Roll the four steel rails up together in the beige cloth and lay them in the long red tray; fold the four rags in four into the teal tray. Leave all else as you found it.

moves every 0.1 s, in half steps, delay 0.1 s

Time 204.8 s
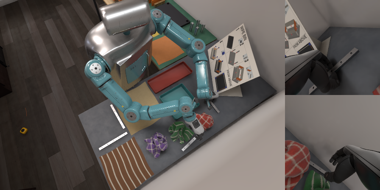C564 R565725304504600495556493418035t515522624i521572625m504572625e479701325 L606755364500600499411500454005t517469606i519443607m506456571e572685422

Lt500497499m500500497
hold
L500500500m500500497
L500496500
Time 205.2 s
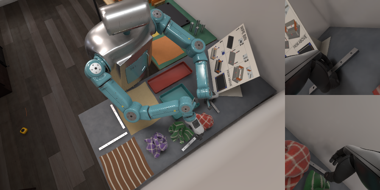C564 R565725304504600495556493418035t515522624i521572625m504572625e479701325 L606755364500600499411500454004t518468606i519442607m506456567e572685422

L500492500i500506498m500500497
L502488501
L502486501
L500486500i502507496m500499498
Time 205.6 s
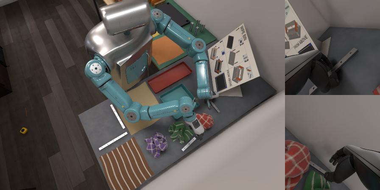C564 R565725304504600495556494418035t515522624i521572625m504572625e479701325 L606754364500600500411500454004t518468607i518442608m506456564e573684422

L498486499
L500486500
hold
L500496500
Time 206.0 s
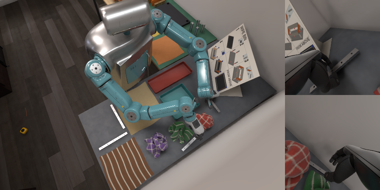C564 R565725304504600495556494418035t515522624i521572625m504572625e479701325 L606751364500600500411500454004t518468607i520443608m506455563e574683423

hold
hold
Rt500499501i500502501m500499500
Rt500492502i499510502m500491496
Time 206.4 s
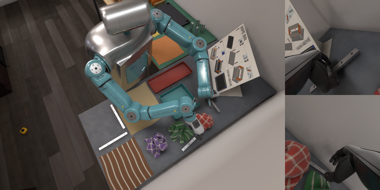C564 R565725304504600495556494418035t515522624i521572625m504572625e479701325 L606751364500600500411500454004t518468607i520443608m506455563e574683423

Rt500480501i497521501m501479480
Rt500472499i495525499m502473461
Rt500473497i495524496m502481456
hold
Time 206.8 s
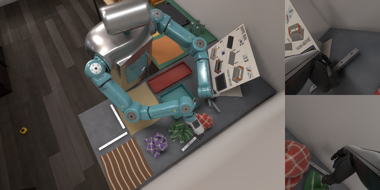C564 R565725304504600495556494418056t515500625i517595626m505547596e479701325 L606751364500600500411500454004t518468607i520443608m506455563e574683423

Ri499507498m501498489
Rm500500496
hold
hold
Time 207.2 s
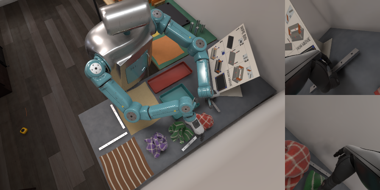C564 R565725304504600495556494418071t515488623i515606624m506543576e479701325 L606751364500600500411500454004t518468607i520443608m506455563e574683423

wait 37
R500500500498500499500t501503501i500498501
R499502497498498499500i500495502
R500502496498496499500t500504501 Lt500499498i500507495
R500502496499496497500t500506502i500494502
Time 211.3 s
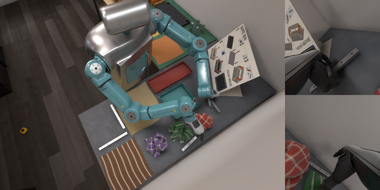C564 R565726303504600494557493418068t515490624i515603625m506543574e479701325 L606751364500600500411500454004t518468607i520443608m506455563e574683423

R501502498499496497500t500516503i500485503m500500498
R501502498498496499500t500505500i500497500m500501500
R501502498498496499500i500500499m500500501
R499502497t500497498i500503498m500500501
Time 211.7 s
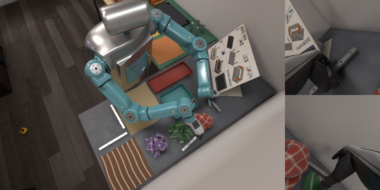C564 R565726303505600493559491420051t515501626i516591627m506544573e478702324 L606751364500600500411500454005t518469606i518443607m506455563e574683423

R499502497498498499500t500501499i500499499
R501500496498496499500t500504500i500496500
R501502496499496497500t500505499i500495499
R500502496499496497500t500506496i500495497
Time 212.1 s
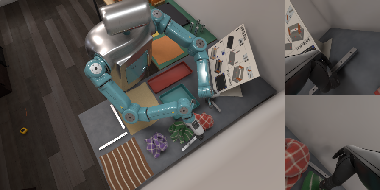C564 R566726302506599492561490422052t515501624i516593626m506544574e477702324 L606751364500600500411500454005t518469606i518443607m506455563e574683423

R499502497498496499500t500506494i500495494
R501502498498496499500t500508499i500494500m500500499
R501502498498496499500t501516501i501484499m500500497
R499502497t500501497i500497493m500500501
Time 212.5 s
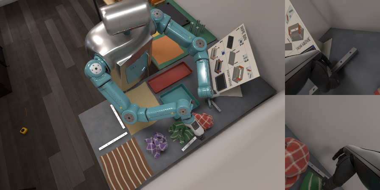C564 R566727301508599491563488423040t516509621i516585623m506544574e476703323 L606751364500600500411500454005t518469606i518443607m506455563e574683423

R499502497499498497500t499497494i499501492m500500501
R501504496499496497500t499496490i499506492
R502510494t499500492i499500492
R502516494t501504492i501496493
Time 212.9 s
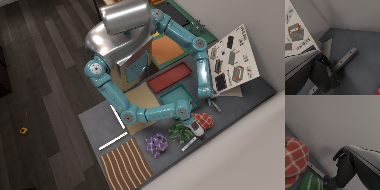C564 R566727301509599490565486425036t515511614i515582614m506544574e475703323 L606751364500600500411500454005t518469606i518443607m506455563e574683423

R505522493t501505494i501496495
R507522492i501495498
R507524492t500504497
R507524494t501505499i501495500
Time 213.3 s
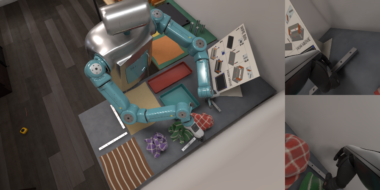C564 R567732299509599490565487425029t516516607i516577608m506544574e475704323 L606751364500600500411500454005t518469606i518443607m506455563e574683423

R507524494498500499500t501505500i501495500
R506524491i501495500
R505528493t500503500i500495500
R505534493i500495500e500502500
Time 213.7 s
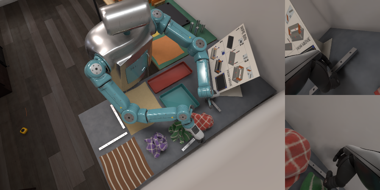C564 R568737298509599489565486425021t517521607i517571608m506544574e475705325 L606751364500600500411500454005t518469606i518443607m506455563e574683423

R503542497i500497500
R501548496t500503500
R501550498t501504500
R501542498t500502499i500497499m500500499
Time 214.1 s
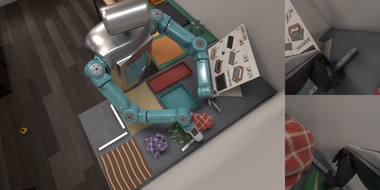C564 R569747297509599489565486425015t517524607i517566608m506544574e475707326 L606751364500600500411500454005t518469606i518443607m506455563e574683423

R501530498t501504498i501494498m500500497
R501522498t500501500i500501500m500500501
R500518500m500500501
R500514500i499505501
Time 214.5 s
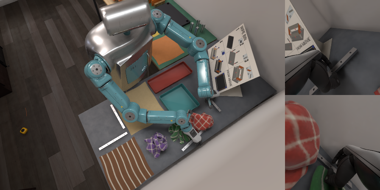C564 R569753297509599489565486425010t517528606i518563607m506543573e475708328 L606751364500600500411500454005t518469606i518443607m506455563e574683423

R501510498i499504501
hold
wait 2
R499506497505500504500
R499506497510500508500i500501500
